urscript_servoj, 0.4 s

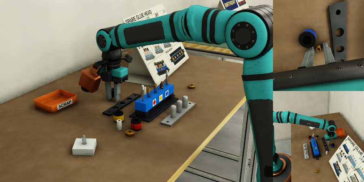R joints 26 11 95 0 73 -102, 694 -307 14, 0 0 -100, -97 24 0, 25. Camera 205 878 573, 29 -87 -39, -95 -31 -1
servoj([0.4525, 0.1993, 1.6608, 0.0024, 1.2767, -1.7854])
rq_move(197)

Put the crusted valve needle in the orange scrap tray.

servoj([0.4535, 0.1911, 1.6321, 0.0025, 1.3139, -1.7863])
